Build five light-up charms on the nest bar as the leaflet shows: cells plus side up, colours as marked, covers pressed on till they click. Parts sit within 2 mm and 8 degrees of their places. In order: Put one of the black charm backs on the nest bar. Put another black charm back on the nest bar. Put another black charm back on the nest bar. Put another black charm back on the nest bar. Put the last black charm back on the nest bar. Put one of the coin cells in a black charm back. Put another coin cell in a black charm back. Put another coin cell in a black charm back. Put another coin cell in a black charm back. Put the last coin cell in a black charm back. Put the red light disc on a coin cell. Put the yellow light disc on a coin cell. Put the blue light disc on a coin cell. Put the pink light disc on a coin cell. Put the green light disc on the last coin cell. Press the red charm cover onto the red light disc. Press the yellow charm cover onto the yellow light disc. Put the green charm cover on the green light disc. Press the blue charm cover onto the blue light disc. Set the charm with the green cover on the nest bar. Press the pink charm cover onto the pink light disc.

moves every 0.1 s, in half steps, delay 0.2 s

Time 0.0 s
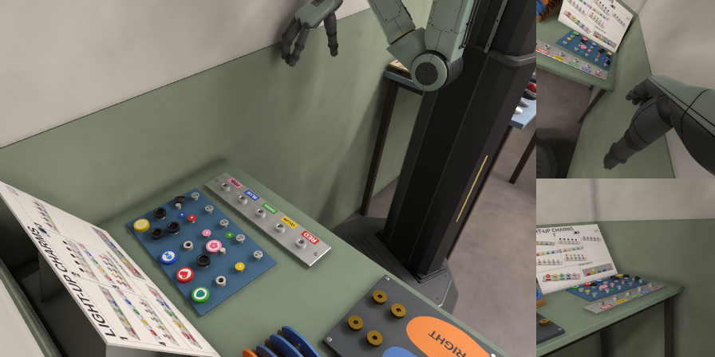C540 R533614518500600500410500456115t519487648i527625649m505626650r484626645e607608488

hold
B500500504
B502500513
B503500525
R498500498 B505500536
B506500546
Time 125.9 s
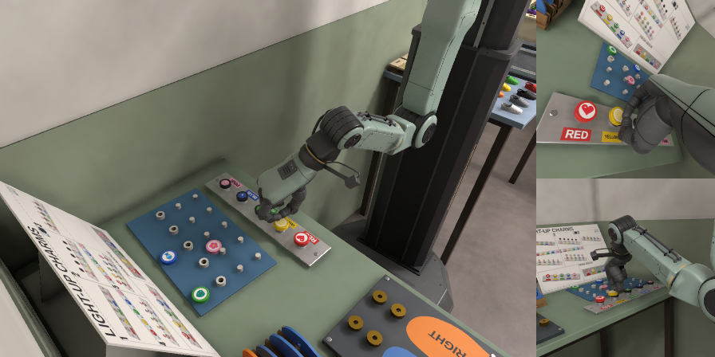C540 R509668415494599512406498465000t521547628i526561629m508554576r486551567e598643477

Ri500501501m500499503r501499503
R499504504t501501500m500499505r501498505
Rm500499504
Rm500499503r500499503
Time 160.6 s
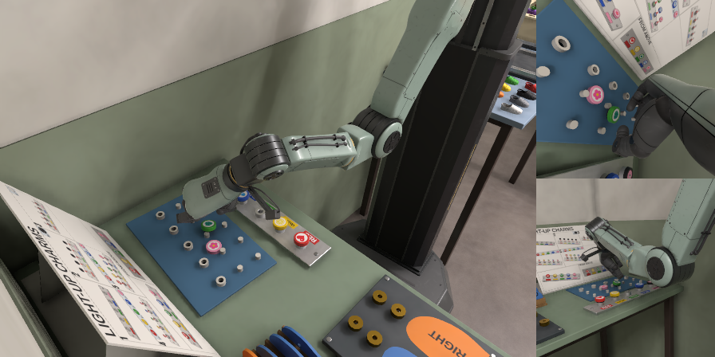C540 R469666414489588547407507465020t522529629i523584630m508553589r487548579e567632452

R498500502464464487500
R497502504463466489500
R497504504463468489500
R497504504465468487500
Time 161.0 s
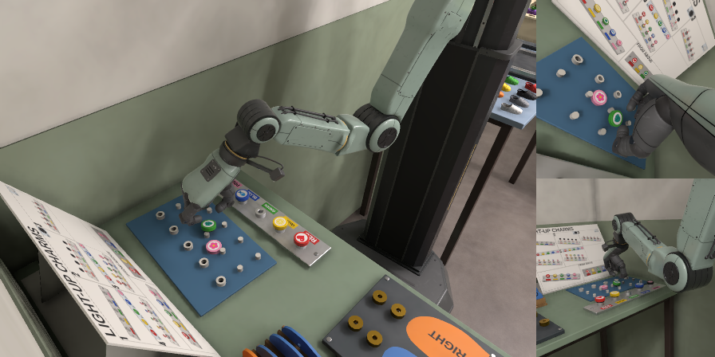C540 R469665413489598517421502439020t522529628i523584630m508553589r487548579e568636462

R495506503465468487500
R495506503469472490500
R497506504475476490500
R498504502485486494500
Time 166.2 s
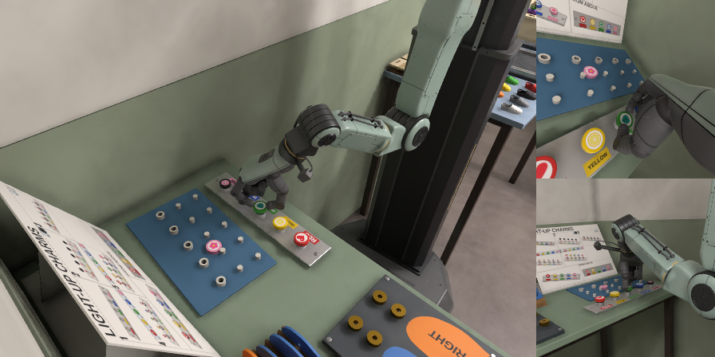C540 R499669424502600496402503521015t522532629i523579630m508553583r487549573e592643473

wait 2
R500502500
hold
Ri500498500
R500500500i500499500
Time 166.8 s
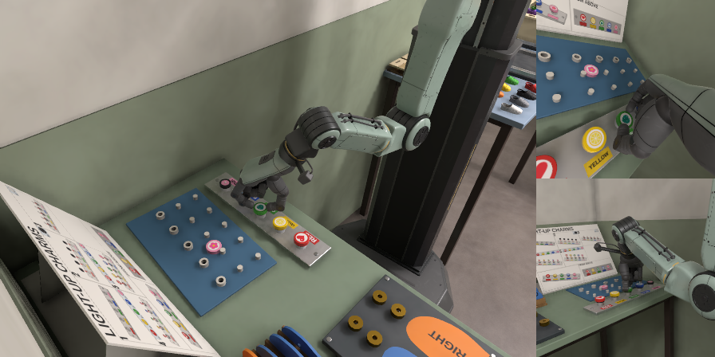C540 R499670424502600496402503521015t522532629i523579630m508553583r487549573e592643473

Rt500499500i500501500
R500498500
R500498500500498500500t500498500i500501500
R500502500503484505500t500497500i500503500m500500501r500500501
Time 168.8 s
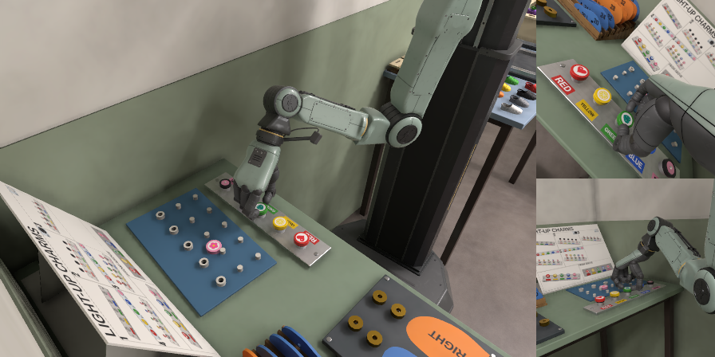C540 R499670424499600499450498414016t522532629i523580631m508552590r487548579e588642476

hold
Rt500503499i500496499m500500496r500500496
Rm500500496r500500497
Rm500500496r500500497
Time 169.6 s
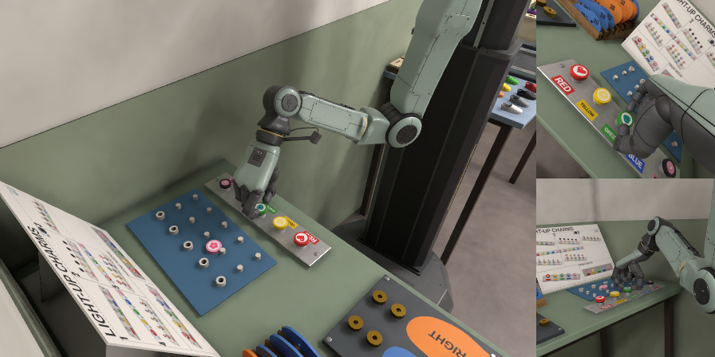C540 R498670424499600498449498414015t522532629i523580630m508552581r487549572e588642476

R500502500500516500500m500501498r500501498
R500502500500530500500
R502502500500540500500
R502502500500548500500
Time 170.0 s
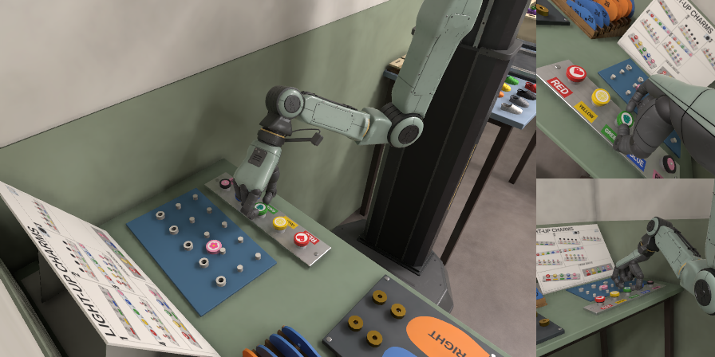C540 R498670424499600498442498418016t522532629i523580630m508553578r487550570e589642477

R500502500502556500500
R500502500502560500500
R502502500500562502500
R502502500500564502500
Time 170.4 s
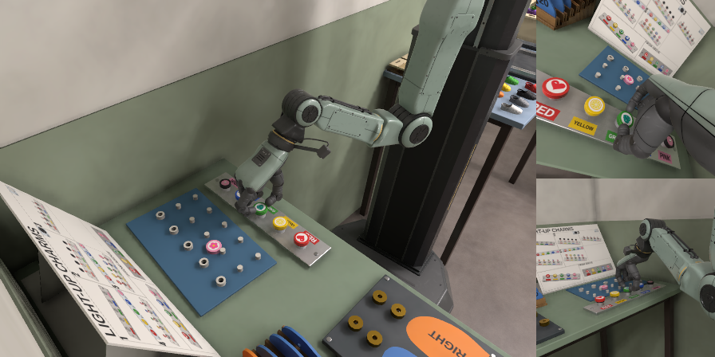C540 R499670424499600499416499446016t522532629i523580630m508553578r487550569e595643478

R502502500502564500500
R500502500502566500500
R500502500500564500500
R502502500500558500500
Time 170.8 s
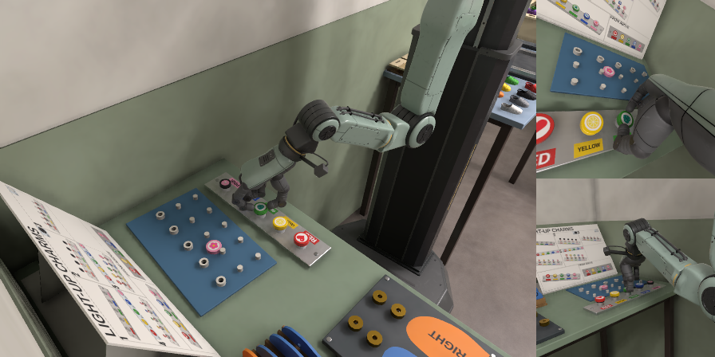C540 R499670424498600500400498492016t522532629i523580630m508553578r487550569e597643477

R502502500502548500500
R500502500502538498500
R500502500500526498500
R500502500500512498500
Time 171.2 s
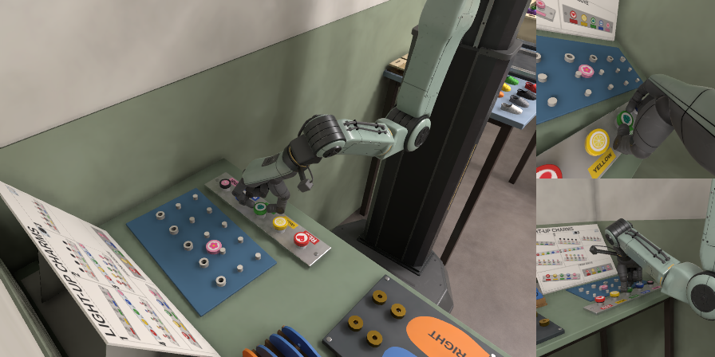C540 R499670424498600500405498532016t522532629i523580630m508553578r487550569e592643472

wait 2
R502500500t500502499i500498499
Rt500501500i500499500
R500500500t500499500i500501500
R500496500
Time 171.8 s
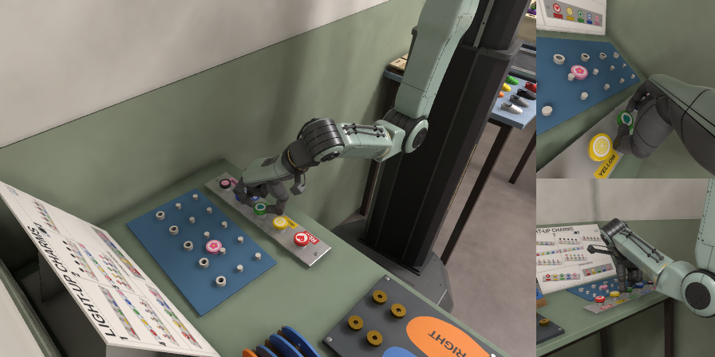C540 R499670424499600500409498541016t522532629i523580630m508553578r487550569e590642470

R500482500
R496468497500498500500t500499500i500501500m500500502r500499502
R486468488500484500500t500498500i500503500m500499506r500499506
R473474474500468500500m500499508r500499507
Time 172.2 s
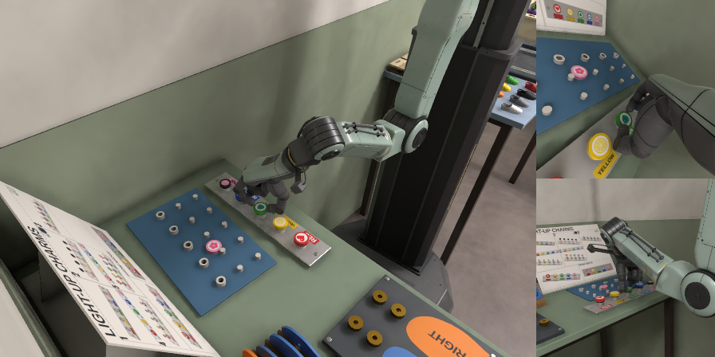C540 R499668424499600500409499540017t522531629i523581630m508553578r487550569e589642469

R457486460500452500500m500500507r500499507
R445496446500440500500m500500505
R440500441500436502500m500500503r500500503
R438502441498434502500m500500502
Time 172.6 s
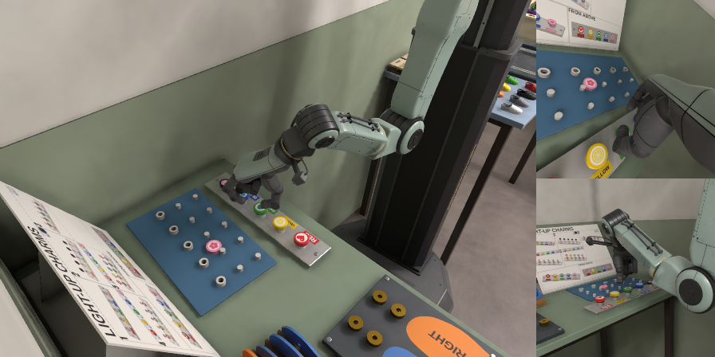C540 R493663419499600501402499518020t522529629i523584630m508552586r487549577e585641467

R441510443498436502500
R445520446498438502500m500500501
R459528460498448502500
R473528476496464501500
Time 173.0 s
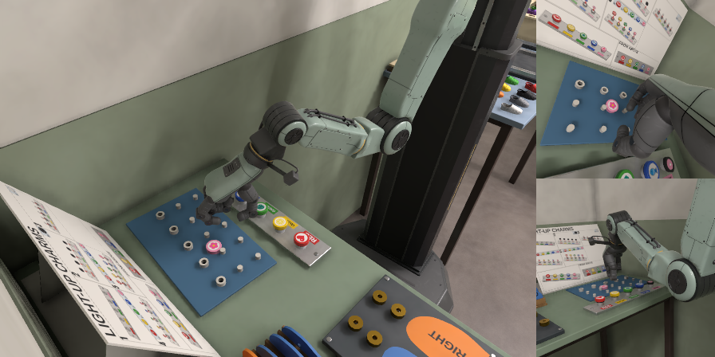C540 R480664406499600501405499470020t522529629i523584630m508552589r487549579e575638463

R488518488496482501500
R497506495498494502500
hold
hold
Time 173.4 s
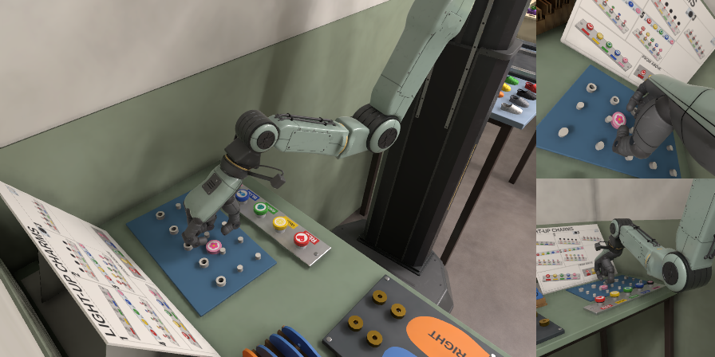C540 R473669399499600499417499444020t522529629i523584630m508552590r487549579e568636462

R499512496
R495524491
R497526493
R499522496t500502500i500499500
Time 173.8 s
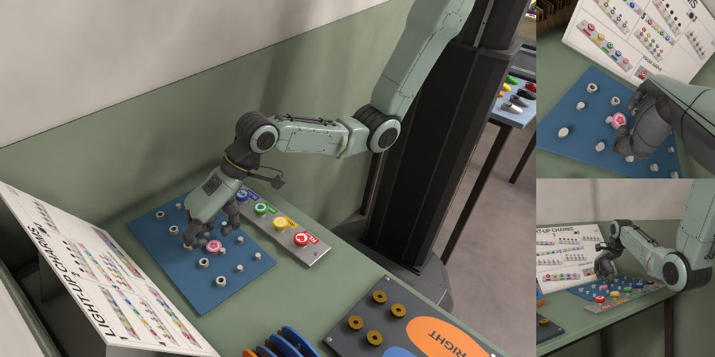C540 R473670399498600499418498443020t522529629i523584630m508552590r487549579e569636462

R500514498t500505500i500495500
R500506500500500500500
Ri500495500
Rt500499500i500499500
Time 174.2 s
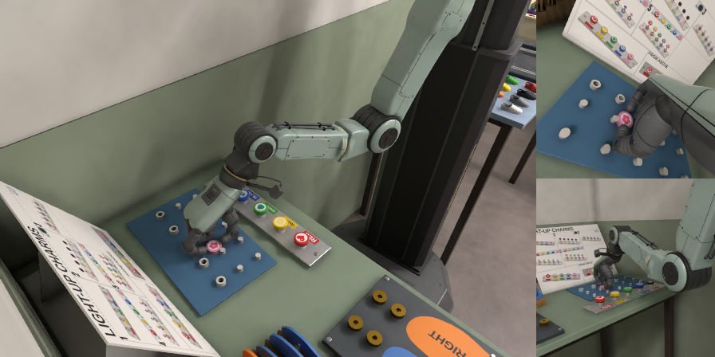C540 R473675398499600499418498444017t522531629i523582630m508552590r487549579e569636461

Rt500500499i500498499m500500497r500500498
Rm500500496r500500496
Rt500502499i500498499
Rm500500497r500500497
Rm500500497r500501498
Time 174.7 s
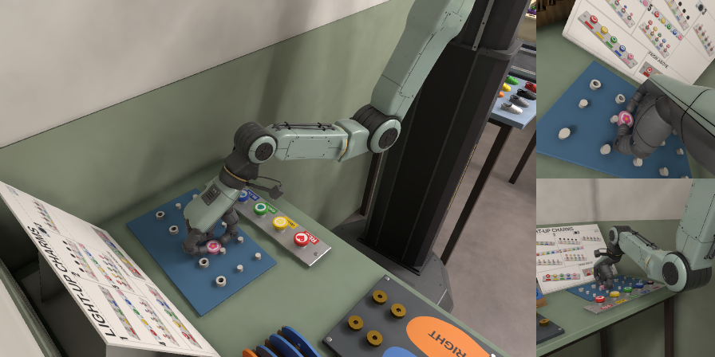C540 R473675398499600499418498443015t522532628i523580630m508552586r487549577e569636461

R500500500t500501500r500501498
R500496500
R500490500
R500484502500502500500
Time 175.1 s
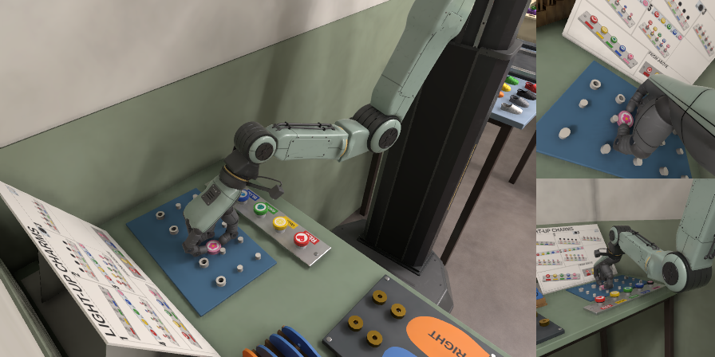C540 R473675398499600499418498443015t522532628i523580630m508552583r487550574e569636461

R501470510500510500500
R501458522500520500500
R503464549500528500500
R505478576500534500500
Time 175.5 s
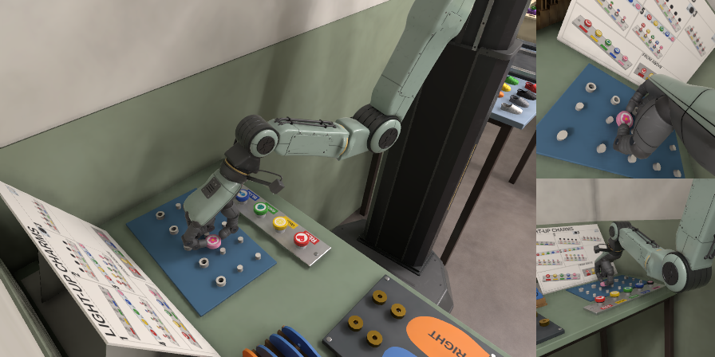C540 R473670399498600499415498448015t522532629i523580630m508552583r487550573e569636461

R505492592500536498500
R507498596502538498500
R507500596502540500500
R505502596502538500500
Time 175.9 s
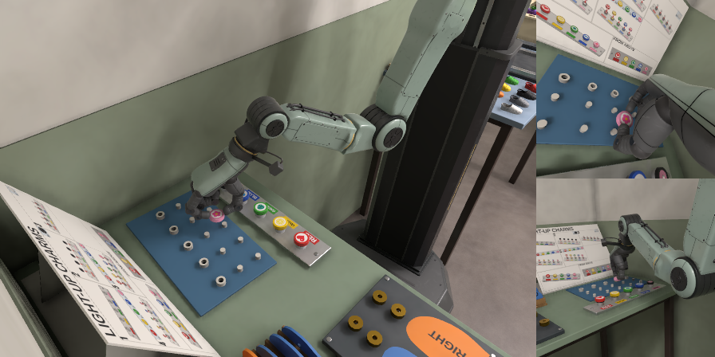C540 R474666416498600499404498472015t522532629i523580630m508552583r487550573e574638466

R504502598502538498500
R505500594502538498500
R505500577502530500500
R502502557502522500500
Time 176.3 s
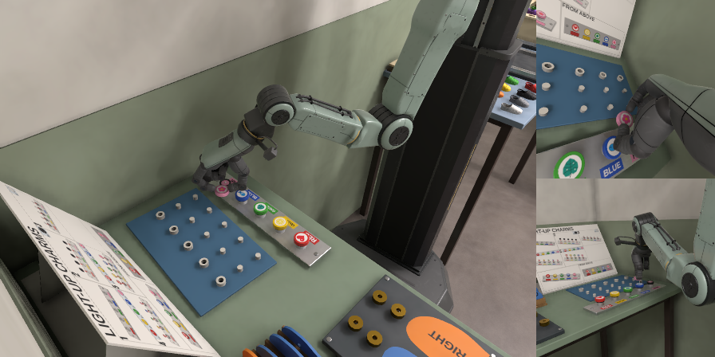C540 R475666437498600499400498501015t522532629i523580630m508552583r487550573e580640471

R502502531502514500500
R501500510
hold
hold
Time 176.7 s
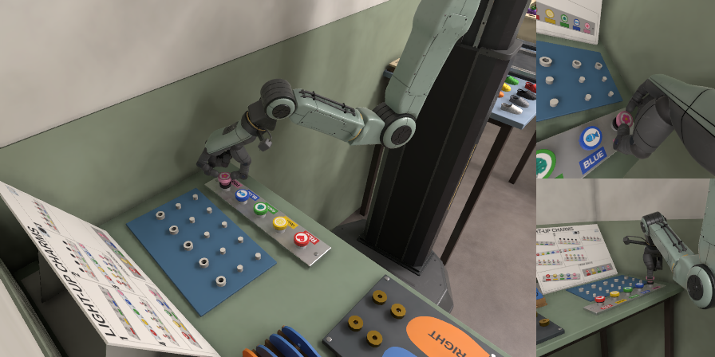C540 R476666448498600500401498515015t522532629i523580630m508552583r487550573e583641474

R500510498
R500518498500502498500
R500518500
R500514500500502500500
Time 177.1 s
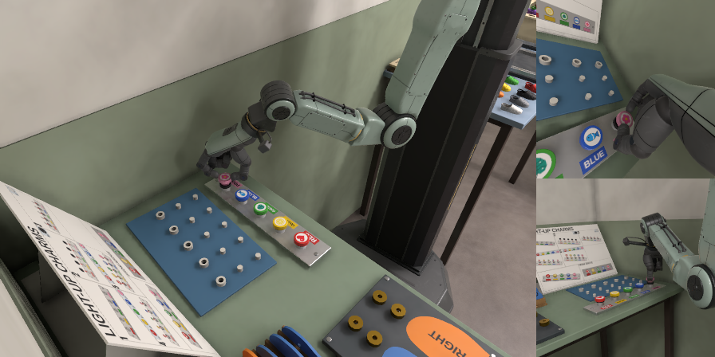C540 R476667448498600500401498516015t522532629i523580630m508552583r487550573e583641474

R500512500
R500512500
R500516500
R500520500500500500500
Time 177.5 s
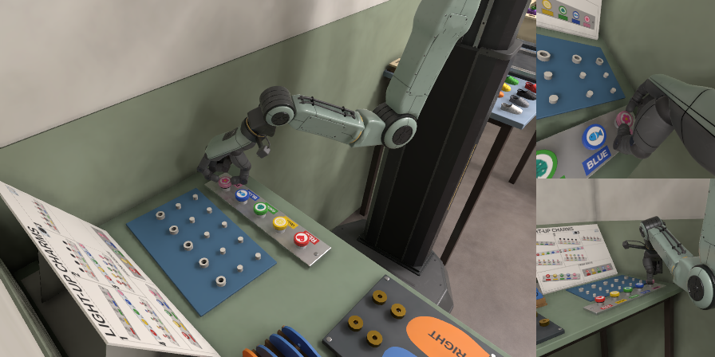C540 R476670447499600500401498517015t522532628i523580630m508552583r487550573e583641474

R500520500t500502500i500497500m500500499r500500499
Ri500496500m500501498
Rm500501498r500500498
Ri501495499m500501497r500501498
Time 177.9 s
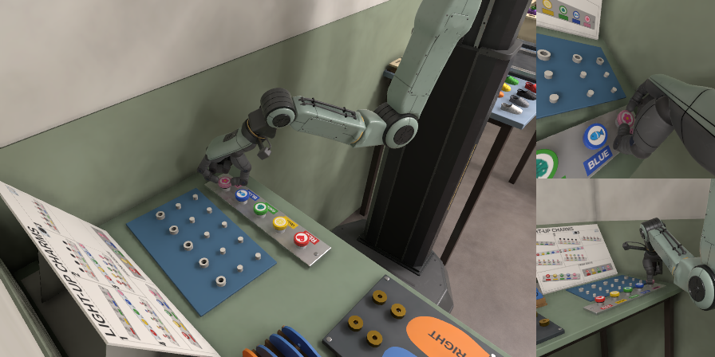C540 R476671447498600500401498517015t522533627i523581630m508553582r487550573e584641474

R500514502m500500498
R500506502m500499500
R500498502i500496499m500500501r500500501
R500498500t500501500i500499500
R502500500t500500499i500501500m500501500r500499500
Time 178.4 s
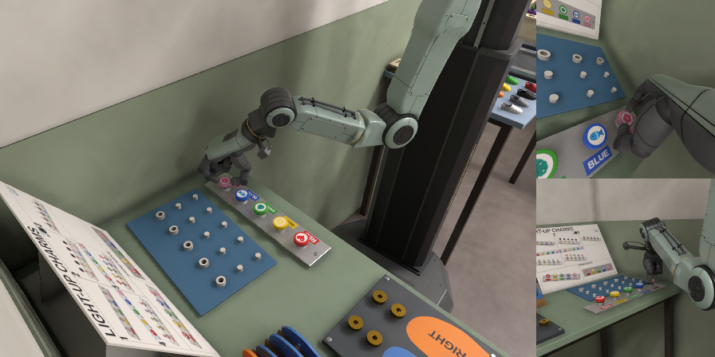C540 R476670447498600500401498517015t522532628i523581630m508553580r487551571e584642474

Rt500499499r500500499
Ri500501500
Rt500498500i500502500
Rt500497500i500503500
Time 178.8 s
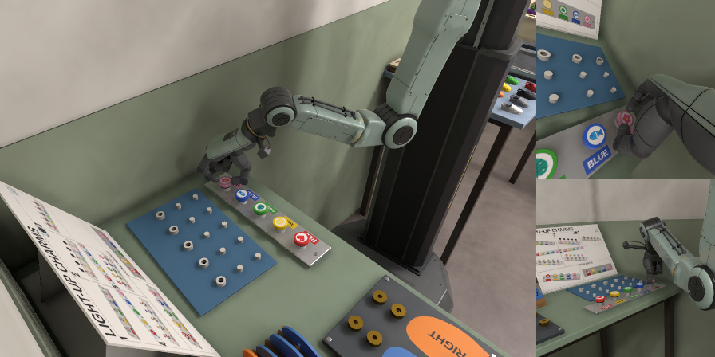C540 R476670448498600500401498517017t522532627i523582630m508554580r487550571e584642474

Rt500497501m500499502r500499503
R500498498m500499506r500498506
R500494498i499501500m500499506r500499506
R500488500m500500506r500499505
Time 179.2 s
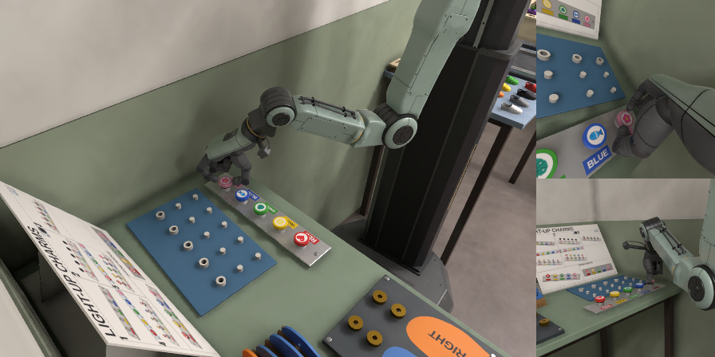C540 R476670448498600500401498517021t522529628i523584630m508553581r487550573e584642474

R497486504
R497486506r500500502
R497492506m500500501
Rr500500501
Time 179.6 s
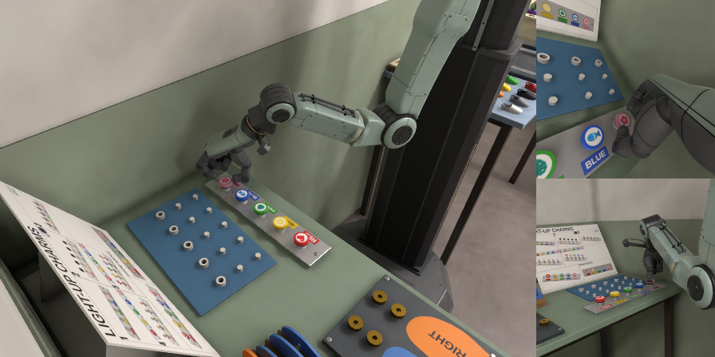C540 R476668448498600500401498517022t522528628i522585630m508553588r487548579e583641474

R500500500m500500501
hold
Rt500501501i500498500
Rt500504501i501495500
hold
Rt500504500i501495500
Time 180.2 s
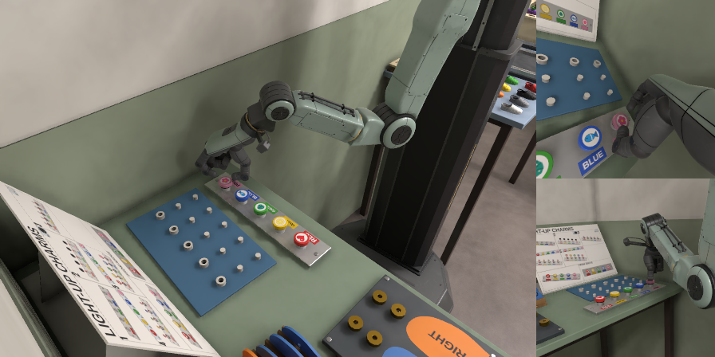C540 R475667448498600500401498517021t522528628i522585630m508553590r487548580e583641474

Ri500495500
Ri500495500
Rt500502500i501495500
Rt500503500i501495500
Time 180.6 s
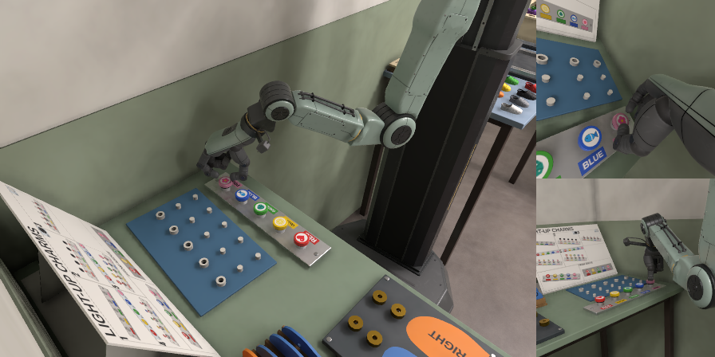C540 R475667448498600500401498517013t522533629i523578630m508553590r487548580e583641474

Rt500504500i501495500
Rt500504500i500495500
Rt500503500i500495500
Rt500503500i500495500
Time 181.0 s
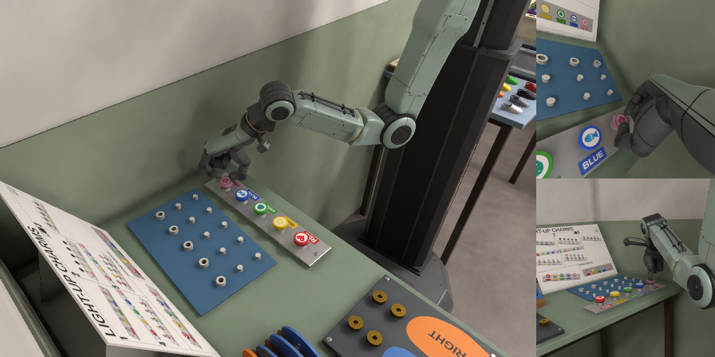C540 R475667448498600500401498517007t522536629i524572631m508553590r487548580e583641474

Rt500503500i501495500
Rt500504500i501495500
Rt500505500
Rt500505500i500498500
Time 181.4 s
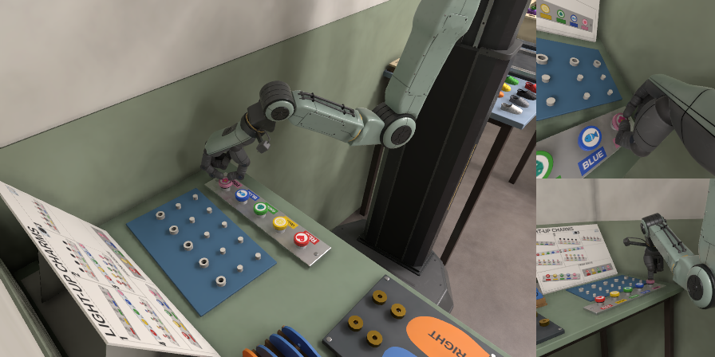C540 R475667448498600500401498517000t523540629i525566631m508553590r487548580e583641474

Rt500505500
R500506500t500505499
R500512500t500501499
R500514500t500502498i500497498m500500498r500500498
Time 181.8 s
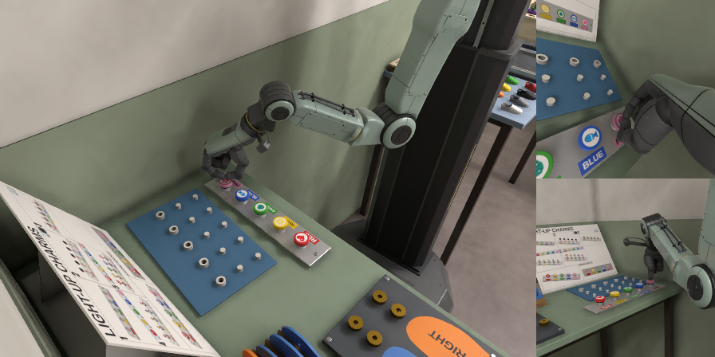C540 R475667448498600500401498517000t523546629i525563631m508553590r487548580e583641474

R500514500m500500496r500500497
R502518500t500503498r500500496
R502522500t501506498i501495498m500500496r500500496
R502522500t501507497i501493497m500500496r500500497
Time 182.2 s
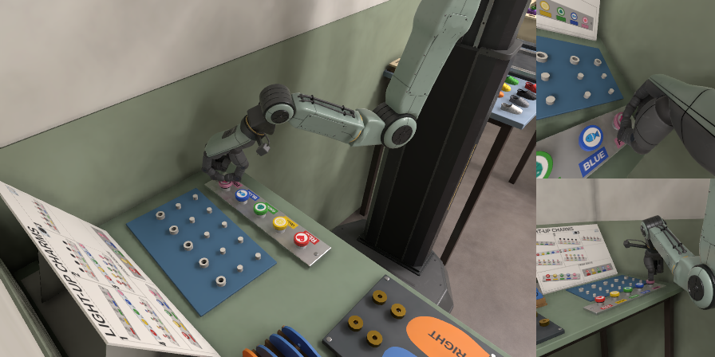C540 R475669448498600500401498517000t522547628i525562630m508553588r487548578e583641474

R504520499m500500496r500500497
Ri501494498m500500496r500500497
Rm500500496r500501497
R504516499m500500496r500501497
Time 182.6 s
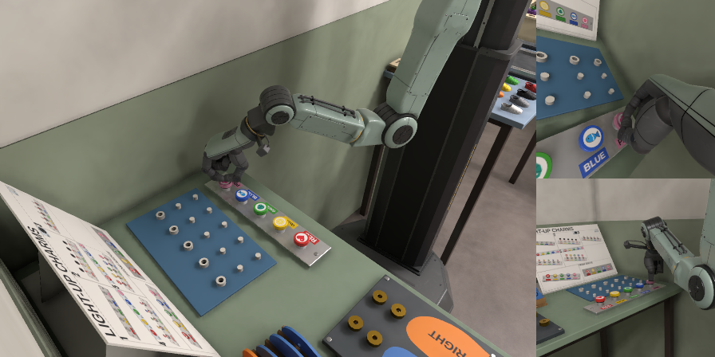C540 R475669448497600500401497517000t522547627i526561629m508553582r487548574e584641474

R504504499m500500497r500501497
R504490499t501506498
R502478498t501499500i500502500m500500502r500500501
R502468500t500487501i498517501m500500505r500499507
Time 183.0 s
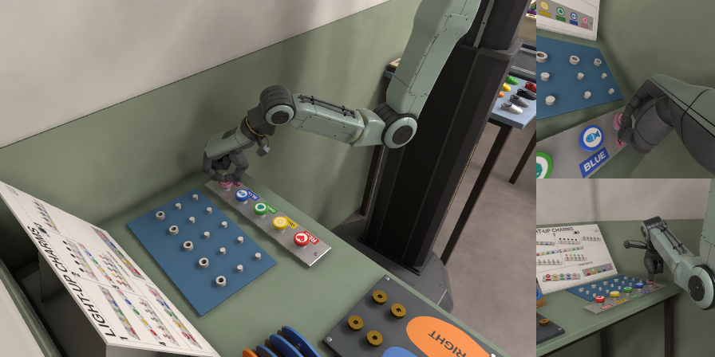C540 R475669448498600500401498517000t522548628i526561629m508553578r487550570e583641474

R500460502t500479501i497522501m500499510r500499510
R498448502t500481502i497522501m500499509r500499507
R500434500t499488502m499500507r500500504
R500426500t499495500
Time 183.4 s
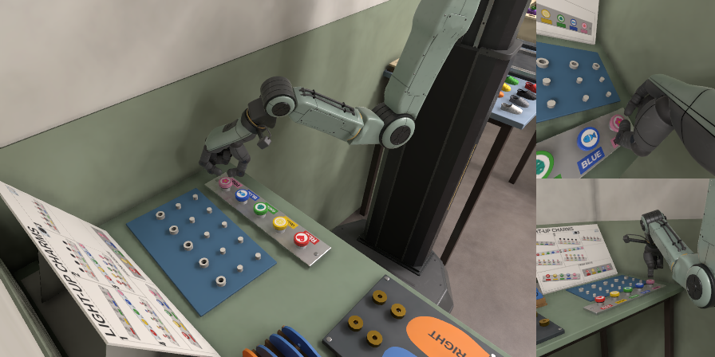C540 R476663448498600500401498517009t522536629i524576630m508552583r487549575e581641473

R500432500t500498499
R500448500
R500472500
hold
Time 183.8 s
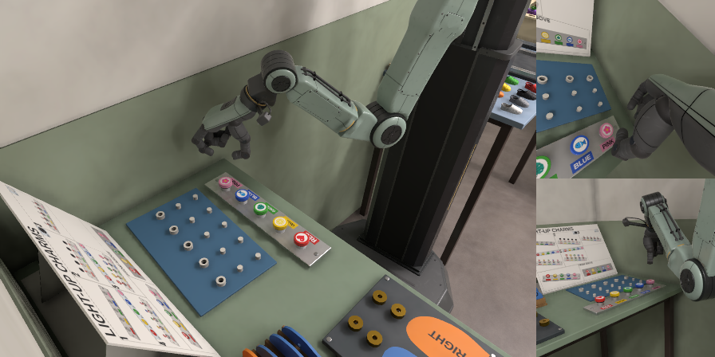C540 R476648448498600500401498517027t522524629i522588631m507552590r487549579e575639471

hold
hold
hold
hold
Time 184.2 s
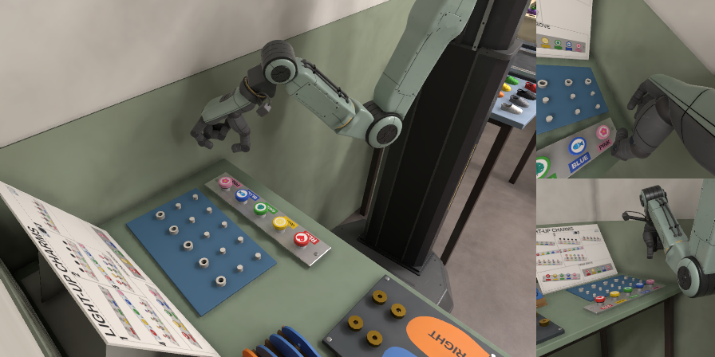C540 R475644448498600500401498517027t522524629i522588631m507552590r487549579e573638470

hold
hold
hold
hold
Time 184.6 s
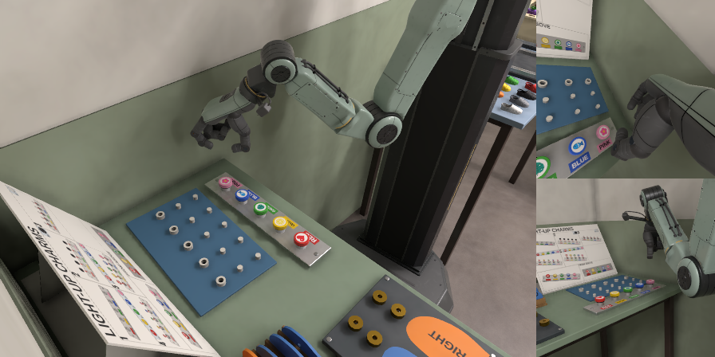C540 R476644448498600500401498517027t522524629i522588631m507552590r487549579e573638470

hold
hold
hold
hold
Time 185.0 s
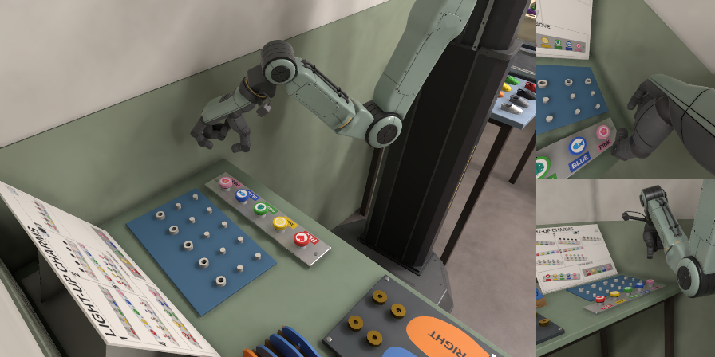C540 R476644448498600500401498517027t522524629i522588631m507552590r487549579e573638470

done
